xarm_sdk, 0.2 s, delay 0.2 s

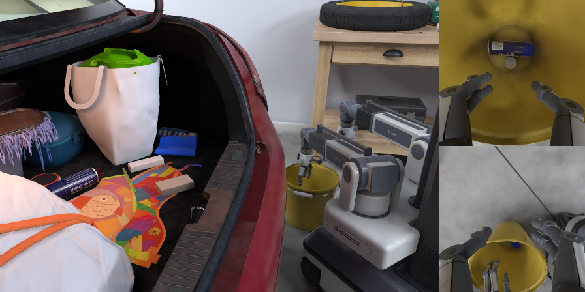R 543 -270 340, -1 -4 -100, -100 -7 2, 68, tips 0 -43 145, 12 41 147, -12 42 147. L 580 -47 237, 1 1 -100, -47 88 0, 66, tips 0 42 146, 12 -41 146, -12 -41 147. Camera -618 1126 1193, 78 -45 -43, -51 -86 -2
right.set_servo_cartesian([542.8, -270.0, 340.1, 179.0, -2.0, -85.9])
right.set_gripper_position(455)
right.move_thumb(0.0, -42.9, 145.2)
right.move_index(11.5, 41.4, 146.6)
right.move_middle(-11.5, 41.9, 146.7)
left.set_servo_cartesian([580.1, -47.3, 236.7, 179.9, 1.0, -152.1])
left.set_gripper_position(443)
left.move_thumb(0.0, 42.0, 145.8)
left.move_index(11.5, -40.9, 146.4)
left.move_middle(-11.5, -40.8, 146.5)

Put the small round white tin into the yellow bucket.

right.set_servo_cartesian([542.8, -270.0, 340.2, 179.0, -2.0, -85.9])
right.set_gripper_position(462)
right.move_thumb(0.0, -43.2, 145.2)
right.move_index(11.5, 41.8, 146.6)
right.move_middle(-11.5, 42.4, 146.6)
left.set_servo_cartesian([580.4, -47.4, 324.6, 179.8, 0.8, -152.1])
left.set_gripper_position(447)
left.move_thumb(0.0, 42.9, 145.7)
left.move_index(11.5, -41.0, 146.4)
left.move_middle(-11.5, -41.7, 146.5)
